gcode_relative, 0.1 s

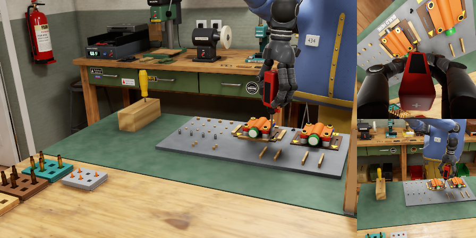R 581 87 154, 14 -3 -99, 21 98 0, 36, tips 0 -29 177, 15 29 178, -15 30 178. Camera 1516 794 515, -59 -74 -34, -77 64 -6

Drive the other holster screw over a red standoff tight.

G91 G1 X0.0 Y0.0 Z0.0 A0.0 B0.0 C0.0 S21.1
